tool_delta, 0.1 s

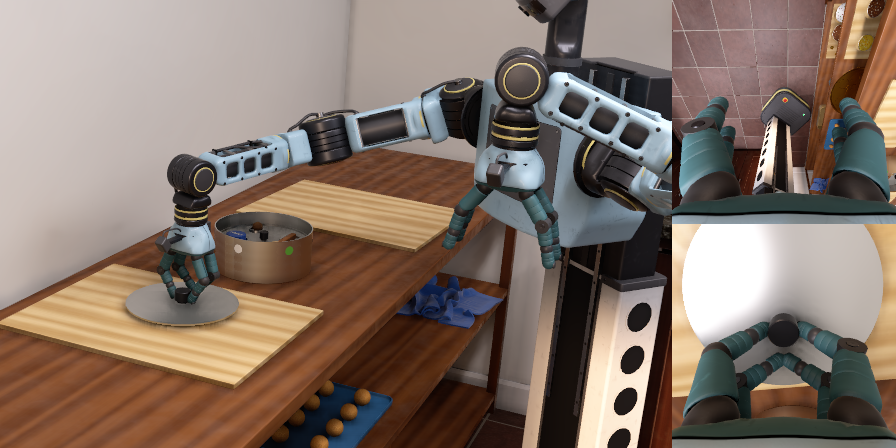R -223 722 1798, 0 100 0, -87 -1 49, 23, tips 19 -20 130, 19 19 130, -19 5 125, -19 -6 125. L 244 429 1294, 0 100 0, -91 0 41, 112, tips 19 66 131, 19 -66 131, -19 -66 131, -19 66 131. Base. Camera 1536, 2 30 95, 100 -6 0

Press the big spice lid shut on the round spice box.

R500500496500500500485t500519493i500472487m500489495r500513494 L500500500500500500500 B500500500
